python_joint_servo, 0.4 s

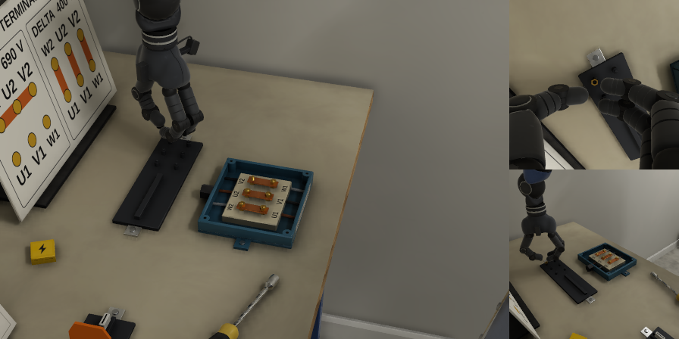R joints 117 19 -142 83 -50 30 -21, 905 -201 842, -1 -1 -100, -99 10 1, 13, tips 0 -19 159, 15 17 160, -15 16 160. Torso joints 591. Base. Camera -25 680 1718, 50 -62 -60, -77 -64 2
arm.servo_j([2.040, 0.325, -2.481, 1.457, -0.875, 0.517, -0.361])
arm.gripper.move(0.013)
arm.move_thumb(0.000, -0.019, 0.159)
arm.move_index(0.015, 0.017, 0.160)
arm.move_middle(-0.015, 0.016, 0.160)
torso.move(0.591)
base.move(0.000, 0.000, 0.000)

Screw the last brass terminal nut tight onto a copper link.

arm.servo_j([2.031, 0.333, -2.465, 1.460, -0.886, 0.498, -0.398])
arm.move_index(0.015, 0.017, 0.161)
torso.move(0.592)
